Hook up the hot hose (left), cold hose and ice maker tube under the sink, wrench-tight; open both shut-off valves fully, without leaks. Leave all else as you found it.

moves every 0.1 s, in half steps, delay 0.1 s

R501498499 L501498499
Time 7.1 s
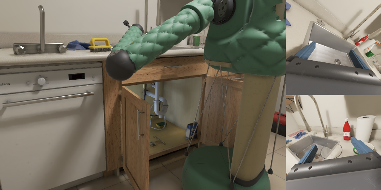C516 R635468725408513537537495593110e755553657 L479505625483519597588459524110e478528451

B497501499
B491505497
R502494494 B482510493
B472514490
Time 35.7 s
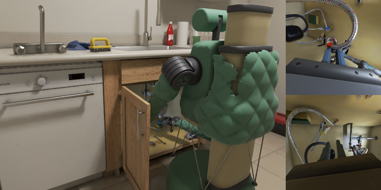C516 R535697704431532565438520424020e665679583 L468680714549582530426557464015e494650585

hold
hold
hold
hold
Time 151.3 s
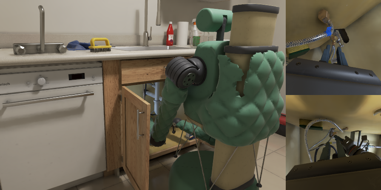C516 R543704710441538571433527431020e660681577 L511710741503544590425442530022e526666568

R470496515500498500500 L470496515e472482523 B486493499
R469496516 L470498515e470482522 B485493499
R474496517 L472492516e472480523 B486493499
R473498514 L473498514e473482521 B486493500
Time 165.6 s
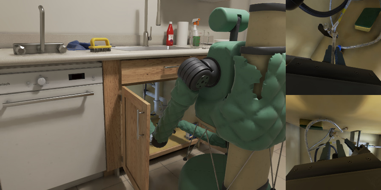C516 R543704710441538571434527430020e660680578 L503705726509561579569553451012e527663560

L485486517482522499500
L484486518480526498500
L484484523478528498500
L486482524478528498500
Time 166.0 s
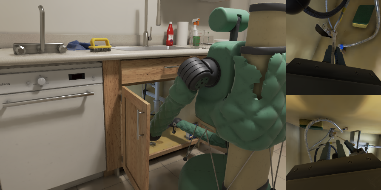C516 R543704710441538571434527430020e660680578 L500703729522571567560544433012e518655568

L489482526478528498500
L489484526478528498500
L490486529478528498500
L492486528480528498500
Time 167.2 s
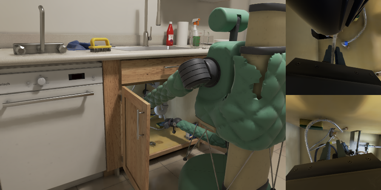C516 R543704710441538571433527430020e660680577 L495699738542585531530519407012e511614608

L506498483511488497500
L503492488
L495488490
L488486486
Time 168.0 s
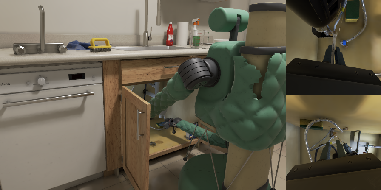C516 R543704710441538571433527430020e660680577 L494698734540583539537524410012e508630593

L499496490
hold
hold
hold
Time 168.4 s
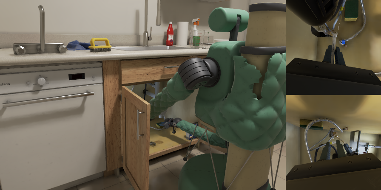C516 R543704710441538571433527430020e660680577 L494698733540583538537524410012e508632592

L492490498
L490488497
L491490495
L496494491
hold
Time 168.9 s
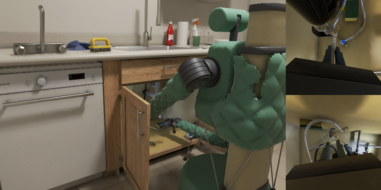C516 R543704710441538571433527430020e660680577 L493697732540583539537524410012e507632592

L497496493
hold
hold
hold
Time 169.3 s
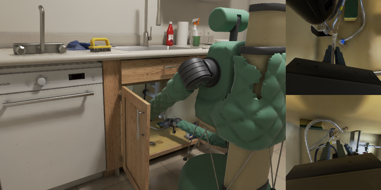C516 R543704710441538571433527430020e660680577 L493697732540583538537524410012e507632591

L492490498
L488486497
L490488494
L496494491
L498496492
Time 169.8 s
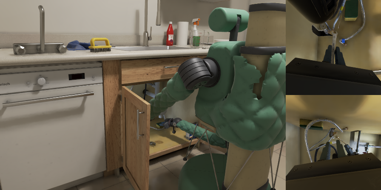C516 R543704710441538571433527430020e660680577 L492696732539583539537524410012e506632591

hold
hold
hold
L490492497
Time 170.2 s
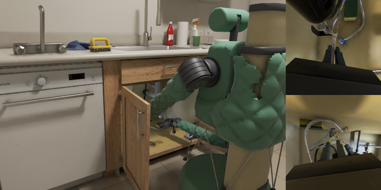C516 R543704710441538571433527430020e660680577 L493697731539583539537524410012e506633590

L488490497
L490490494
L496494491
hold
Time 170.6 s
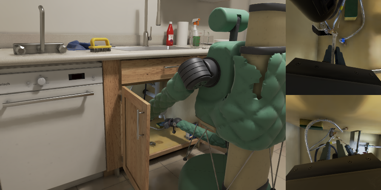C516 R543704710441538571433527430020e660680577 L492696731539583539537524410012e506633590

L497496493
hold
hold
hold
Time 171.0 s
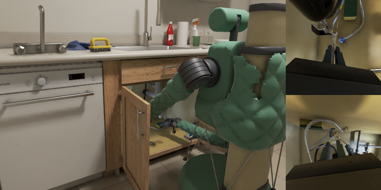C516 R543704710441538571433527430020e660680577 L492696730539584538537524410012e506633589

Le492486509
Le481482508
Le474476505
Le471474506
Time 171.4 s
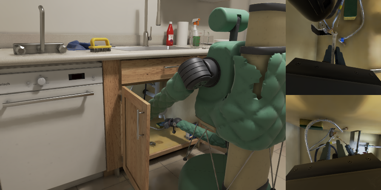C516 R543704710441538571433527430020e660680577 L492696730539584538537524410012e504633588

Le471474506
Le474474508
L499498495505496499500
L511504490516484500500e486534454
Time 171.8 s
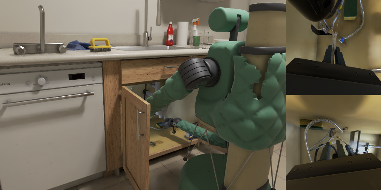C516 R543704710441538571433527430020e660680577 L492696730539584539537524410012e497629587

L521516477525474501500
L526518469532466501500
L530520466533462499500
L534524467533460499500
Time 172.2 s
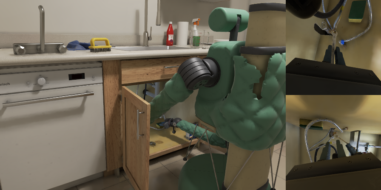C516 R543704710441538571434527430020e660680577 L497699726526576560553541425012e495640572

L537524473535460500500
L542528476535460500500
L541524483536460503500
L542526485536458503500
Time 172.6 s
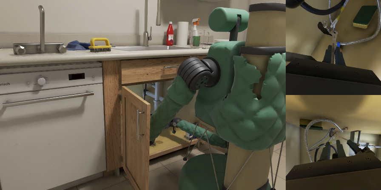C516 R543704710441538571434527430020e660680578 L503704721509562578568553450012e506657554

L539524489533460503500
L535524493528464503500
L525518497522472502500
L513512498512484503500
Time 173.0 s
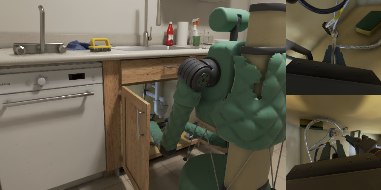C516 R543704710441538571433527430020e660680578 L511711720483541589577563486012e540671548

L503502502506492501500
L497494505
L499494506
L503498507
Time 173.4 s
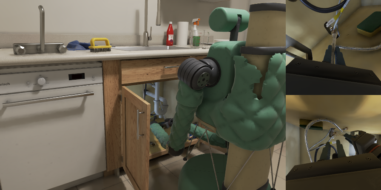C516 R543704710441538571433527430020e660680578 L512711720478538590577564492012e553672550

L503498507500502500500
L494490506496504500500
L492492505497502501500e466496503
L504500505504494500500e509498508
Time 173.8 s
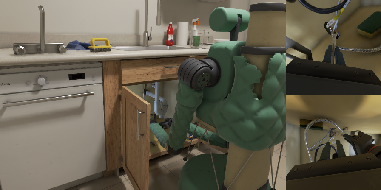C516 R543704710441538571433527430020e660680578 L511711722479539589577563490012e551671551

L511506502507492500500
L505498503503498499500
L496494502497504501500
hold
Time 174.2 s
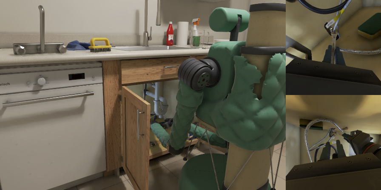C516 R543704710441538571433527430020e660680578 L512712723476537590577564494012e554671552

L498496499500502500500
hold
hold
L502496501503500499500
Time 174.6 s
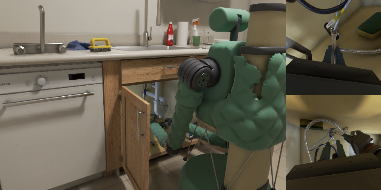C516 R543704710441538571433527430020e660680578 L512712723477538590577564492012e550671552

L503496502504500500500
L501496505503502499500
L497494510500504500500
L490488508493512500500
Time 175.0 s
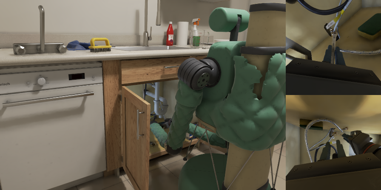C516 R543704710441538571433527430020e660680578 L512711723478536591577564493012e550671552

L487484506487518499500
L482482506482522499500
L481482508482524499500e349452514
L481482508482524499500
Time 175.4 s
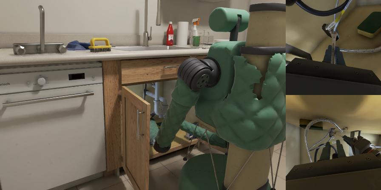C516 R543704710441538571433527430020e660680578 L509709724489546588575562478012e531668552

L483482509485522498500
L490486505491514499500
hold
hold
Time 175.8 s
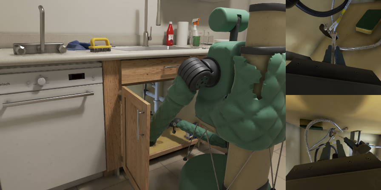C516 R543704710441538571433527430020e660680577 L506707725500554584572558463012e509659554

hold
Le510502506
L501494503e531512507
Le550518507
Le557520506
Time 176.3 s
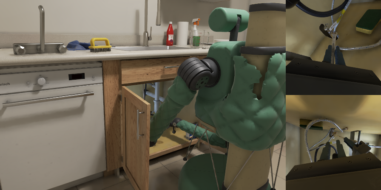C516 R543704710441538571433527430020e660680578 L506707725500554584572558463012e511660554

Le558518509
hold
Le518504509
hold
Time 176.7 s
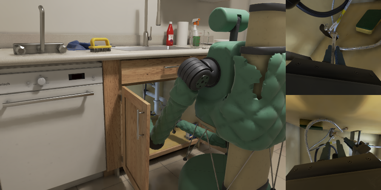C516 R543704710441538571433527430020e660680578 L506707725500554584572558463012e521664555

hold
hold
L494492506493510500500
L487486511484520500500
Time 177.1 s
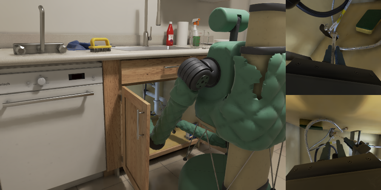C516 R543704710441538571434527430020e660680578 L506707725500553584572558463012e522664555

L479480515478528498500
L477478519476532497500
L478478522473534498500
L478478524473534498500
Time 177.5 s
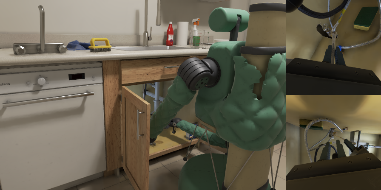C516 R543704710441538571433527430020e660680578 L503705727515565575565551443013e508654562

L481478528475534499500
L482480529475534499500
L486480531475534499500
L489482531475532499500
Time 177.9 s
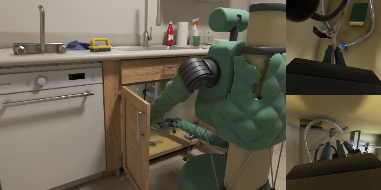C516 R543704710441538571433527430020e660680577 L498702732532577555549536421013e501639579

L491484527479530497500
L494486525483524497500
L497486517488518497500
hold
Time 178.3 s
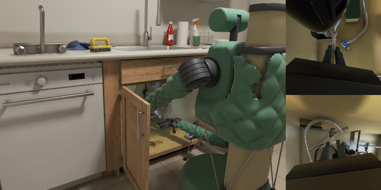C516 R543704710441538571433527430020e660680577 L495701737542584535532522408012e505620601

L504488500
L504490498500502500500
hold
hold
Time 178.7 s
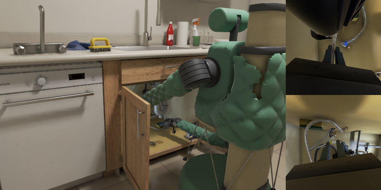C516 R543704710441538571433527430020e660680577 L495700738543585530529519406012e509612608

hold
hold
L506494494507494500500
L508496486514486499500
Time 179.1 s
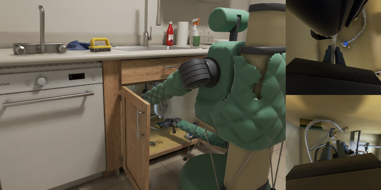C516 R543704710441538571433527430020e660680577 L495700738543585530528518406012e509611609

L506496483514488499500
L502492485
L496486491
L489486487
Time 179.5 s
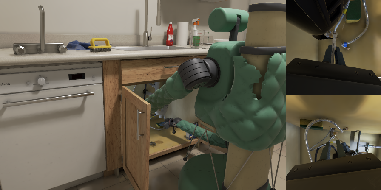C516 R544704710441538571433527431020e661680577 L496700736540583539535526410012e503625595

L487484483
L484484481
L486486485
L492488490
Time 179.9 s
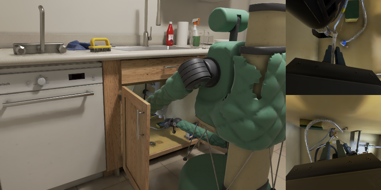C516 R543704710441538571433527430020e661680577 L494698734540583539535526410012e500627592

hold
hold
hold
Le498484515
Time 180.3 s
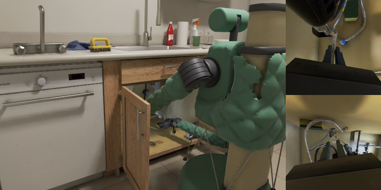C516 R543704710441538571433527430020e660680577 L493697733540583539535526410012e499627591

Le490478513
Le486476512
hold
L502500489507494500500
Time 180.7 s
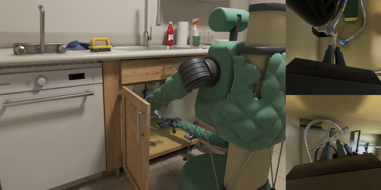C516 R543704710441538571433527430020e660680577 L493697733540583539535525410012e497625590

L511506478517482503500
L516516465526470504500
L523516462532464501500
L528520461533462499500
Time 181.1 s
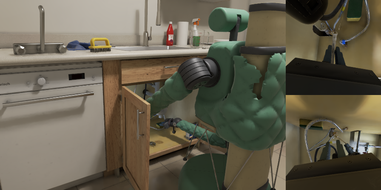C516 R543704710441538571434527430020e660680577 L495699730531580551544535418012e493634578

L529522464533462499500
L502492504501500498500 B500500500
L505498499500500500500
hold
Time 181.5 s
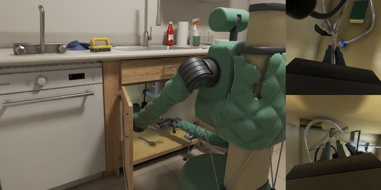C516 R543704710441538571433527430020e660680578 L498700727525576560552543426012e493641569

hold
hold
L501496498
Le526514507
Le550528507
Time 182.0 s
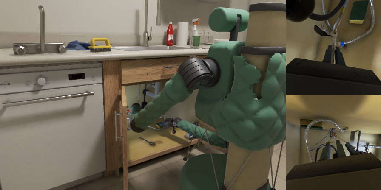C516 R544704710441538571433527431020e661680577 L498700727524576561551543426012e493641570

Le562534509
Le561528511
L500496500e560524513
Le562522516
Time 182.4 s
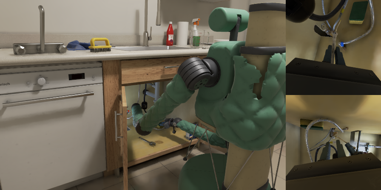C516 R544704710441538571433527431020e661680577 L498700727525576560551543426012e504647570

Le561520518
Le557516518
hold
hold
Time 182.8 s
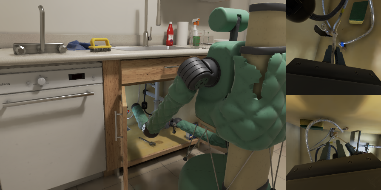C516 R544704710441538571433527431020e661680578 L498700727525576561551543426012e516652572

hold
hold
hold
Le469486500
Le446476496
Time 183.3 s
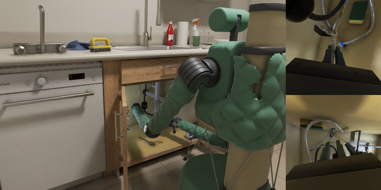C516 R544704710441538571433527431020e661680578 L499700727524576560551543426012e517653572

Le436470494
Le438470498
Le442468500
Le443466501
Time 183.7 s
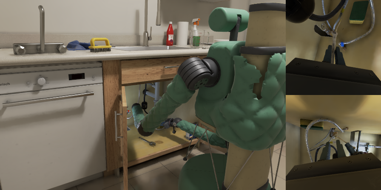C516 R544704710441538571433527431020e661680577 L499700728524576561552543426012e506648570

Le446462505
Le449460507
L500498496504498498500e457470498
L508508484514486497500e481510465
